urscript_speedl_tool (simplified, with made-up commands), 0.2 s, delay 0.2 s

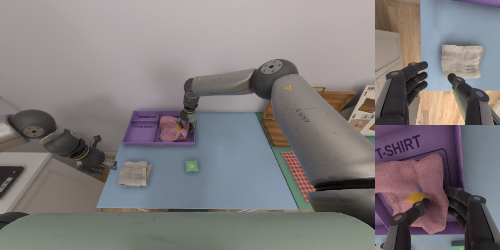R -8 617 468, -13 99 0, 98 12 -14, 30, tips 0 -25 145, 23 23 147, 0 23 146, -23 23 146. L -357 559 195, 9 100 0, 100 -9 0, 41, tips 0 30 145, 23 -28 147, 0 -28 146, -23 -28 146. Base. Head 0 52. Camera 1444, 0 79 62, 100 0 0

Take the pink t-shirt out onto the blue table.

right: speedl(in_tool([-0.002, -0.003, -0.024, 0.00, 0.00, 0.00]), a=5)
right: rq_move(168)
right: set_thumb([0.000, -0.030, 0.000])
right: set_index([0.000, 0.026, 0.000])
right: set_middle([0.000, 0.026, 0.000])
right: set_ring([0.000, 0.031, 0.000])
left: speedl(in_tool([0.000, 0.000, 0.000, 0.00, 0.00, 0.00]), a=5)
left: rq_move(174)
left: set_thumb([0.000, 0.000, 0.000])
left: set_index([0.000, 0.000, 0.000])
left: set_middle([0.000, 0.000, 0.000])
left: set_ring([0.000, 0.000, 0.000])
set_base([0.000, 0.000, 0.00])
set_head([0.00, 0.00])
